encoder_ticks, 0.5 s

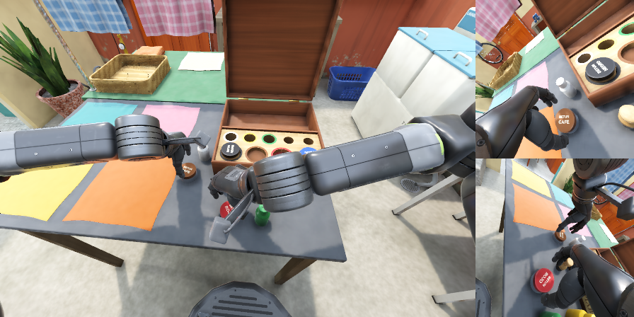R joints 102 23 -95 131 57 -67 67, 343 50 873, 0 0 -100, 65 76 0, 67, tips 15 5 124, 24 88 125, 7 88 125, -10 40 66, -21 39 60. L joints 98 55 -93 129 52 -84 85, 462 198 869, 0 0 -100, -99 -15 0, 68, tips 15 -6 124, 24 -88 125, 6 -89 125, -10 -40 66, -21 -39 60. Torso joints 202. Base. Head 5 42. Camera 143 8 1282, 64 6 -77, 9 -100 -1
3210,2309,963,3537,2695,1284,2806,67,15,5,124,24,88,125,7,88,125,-10,40,66,-21,39,60,3167,2677,992,3518,2638,1094,3018,68,15,-6,124,24,-88,125,6,-89,125,-10,-40,66,-21,-39,60,202,0,0,2048,2104,2527

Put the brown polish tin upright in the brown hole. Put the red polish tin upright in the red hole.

3149,2307,917,3530,2601,1296,2819,68,15,6,124,24,88,125,7,88,125,-10,40,66,-21,39,60,3117,2671,956,3511,2560,1120,3056,68,15,-5,124,24,-88,125,6,-89,125,-10,-40,66,-21,-39,60,202,0,0,2048,2105,2527
